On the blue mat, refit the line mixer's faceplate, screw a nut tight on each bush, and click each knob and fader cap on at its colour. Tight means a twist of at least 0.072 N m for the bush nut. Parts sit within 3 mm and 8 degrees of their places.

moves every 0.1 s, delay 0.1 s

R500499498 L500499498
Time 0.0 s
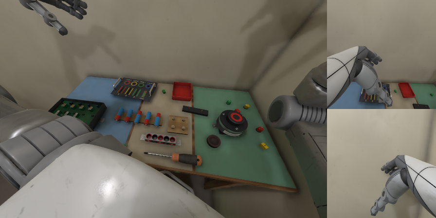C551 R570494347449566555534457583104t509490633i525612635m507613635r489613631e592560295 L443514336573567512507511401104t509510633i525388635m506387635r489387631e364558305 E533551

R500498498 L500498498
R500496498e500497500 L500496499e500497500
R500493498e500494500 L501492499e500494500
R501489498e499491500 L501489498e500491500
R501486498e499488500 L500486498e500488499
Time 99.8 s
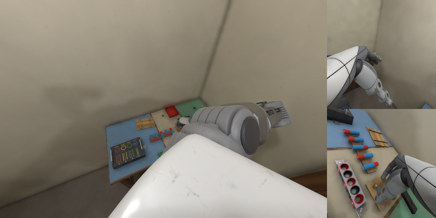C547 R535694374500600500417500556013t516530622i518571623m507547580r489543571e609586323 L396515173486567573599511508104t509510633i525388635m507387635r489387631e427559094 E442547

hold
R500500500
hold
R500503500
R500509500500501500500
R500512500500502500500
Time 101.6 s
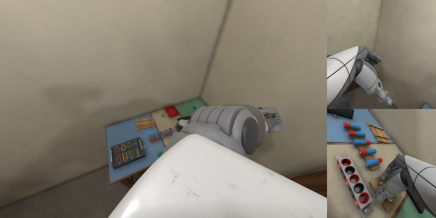C547 R534701374500600500418500558007t517534622i518567624m507547580r489543571e606592321 L396515173486567573599511508104t509510633i525388635m507387635r489387631e427559094 E442547

Rt501504500i501495500
Rt500501500i500499500
Rt500503499i500497498m500500499r500500499
Rt501506498i501494497m500500497r500500497
Rm500500496
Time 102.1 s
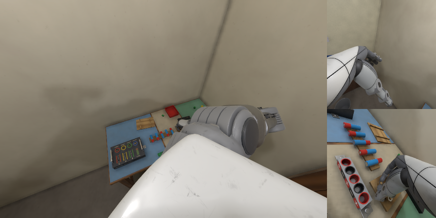C547 R534701374500600500418500558002t517537622i519564624m507547580r489543571e606592321 L396515173486567573599511508104t509510633i525388635m506387635r489387631e427559094 E442547

Rt501507498i501493497r500500497
R500498500t501507498m500500497r500500497
R500495500t501507498m500500497r500500497
R500492500t500506498m500500497r500500497
R500489500t500506498m500500497r500501497
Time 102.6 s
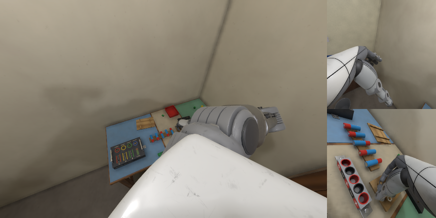C547 R534700374500600500418500558001t518538622i519563623m507547574r489543566e607592322 L396515173486567573599511508104t509510633i525388635m507387635r489387631e427559094 E442547

R500486500
R500485500t500506498m500500497r500501497
R500484500
R500487500
R500494500t500506498m500501498r500502499
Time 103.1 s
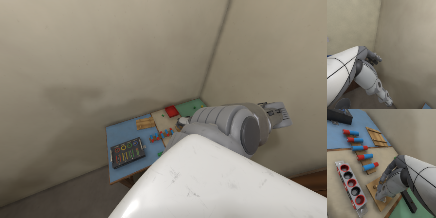C547 R534692374500600500418500558001t518538622i519563623m507547570r489545561e609585323 L396515173486567573599511508104t509510633i525388635m507387635r489387631e427559094 E442547

R500498500
hold
hold
R481490494500498500500
R461480486500496500500
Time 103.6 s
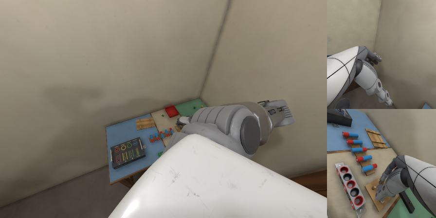C547 R534691374500600500418500558002t518538622i519563623m507548568r489547560e610584323 L396515173486567573599511508104t509510633i525388635m507387635r489387631e427559094 E442547

R453477483500495500500e490492524
R453480483500495500500
R452485483500495500500
R452490482500494500500
R451495482500494500500
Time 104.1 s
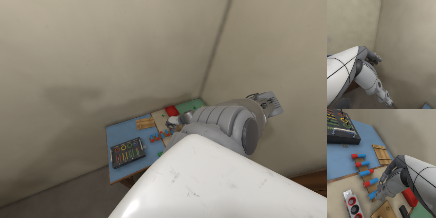C547 R511681365500600500414500551002t518538622i519563623m507548568r489547560e604583334 L396515173486567573599511508104t509510633i525388635m507387635r489387631e428559094 E442547

R450498482499494500500
R449499482499494500500
R449499482500494501500
R450499482500494501500t500506498m500501500
R450499481499494500500t500506498
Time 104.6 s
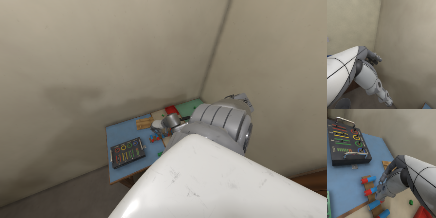C547 R483679355500600501409500541002t518538622i519563623m507548568r489547560e588595345 L396515173486567573599511508104t509510633i525388635m507387635r489387631e428559094 E442547

R449498481499494500500t500506498
R450499482500494500500t500506498e457523511
R450499482500494501500t500506498e455522509
R450499482500495501500t500506498
R451500482500495500500t500506498
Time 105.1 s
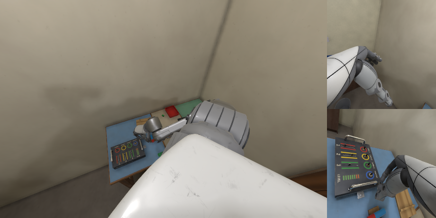C547 R455680344500600500405500530002t518538622i519563623m507549568r489547560e564609351 L396515173486567573599511508104t509510633i525388635m507387635r489387631e428559094 E442547

R451502482499494500500t500506498
R452506482499494501500t500506498
R452509482500495501500t500506498
R456510483500496501500t500506498
R461510485500496501500t500506498
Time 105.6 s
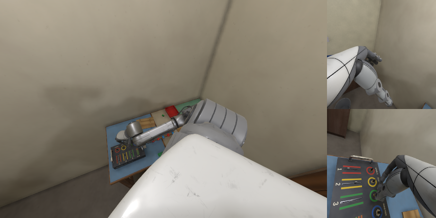C547 R428683334501600500402501520002t518538622i519563623m507549568r489547560e538620350 L396515173486567573599511508104t509510633i525388635m507387635r489387631e428559094 E442547

R475507490500497501500t500506498
R489503496t499506498e486501499
R498501499t499506498
Rt499506498
R501499501500500500500t499506498
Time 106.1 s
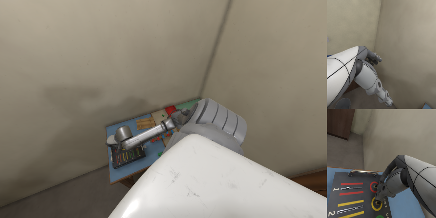C547 R416686329500600500401500516002t518538622i519563623m507549568r489547560e526624348 L396515173487567573599511508104t509510633i525388635m507387635r489387631e429559094 E442547

R501499501t499506498
Rt499506498
Rt499506498
Rt499506498
Rt499506498
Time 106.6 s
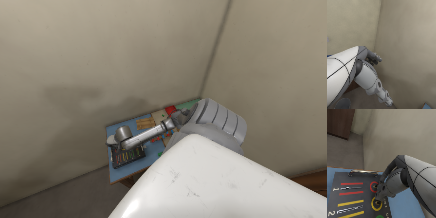C547 R416686329500600500401500516002t518538622i519563623m507549568r489547560e526624348 L396515173487567573599511508104t509510633i525388635m507387635r489387631e428559094 E442547

R502499500t499506498
R503499500t499506498
Rt499506498
Rt499506498
R501499501t499506498
Rt499506498
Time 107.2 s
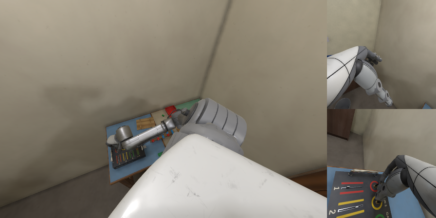C547 R416686329500600500401500516002t518538622i519563623m507549568r489547560e526624348 L396515173487567573599511508104t509510633i525388635m507387635r489387631e428559094 E442547

R501501500t499506498
R501504500t499506498
R501506500t499506498
R501507500t499506498
R501508500500500501500t499506498
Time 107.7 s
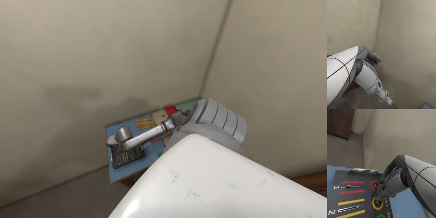C547 R416688329500600500401500516002t518538622i519563623m507549568r489547560e526624347 L396515173487567573599511508104t509510633i525388635m506387635r489387631e428559094 E442547

R501509500t499506498
R501509500t499506498
R501507500t499506498
R501504501t499506498
Rt499506498
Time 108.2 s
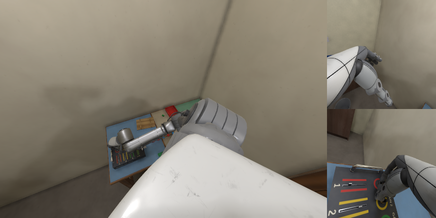C547 R416693329500600500401500516002t518537622i519563623m507549568r489547560e526626345 L396515173487567573599511508104t509510633i525388635m507387635r489387631e428559094 E442547

Rt499507498
Rt499507498i501494498
Rt499507498
Rt499503499i500497499
Rt500500499i500499500
Rt500499500i500501500
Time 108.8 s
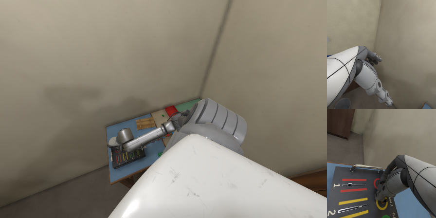C547 R416693330499600500401499516002t517537622i519563623m507549568r489547560e526626345 L396515173487567573599511508104t509510633i525388635m507387635r489387631e428559094 E442547

hold
Rt500499500i500502500
R501500500i500502500
R501497500t500499500i500503500
R501492499t500499500
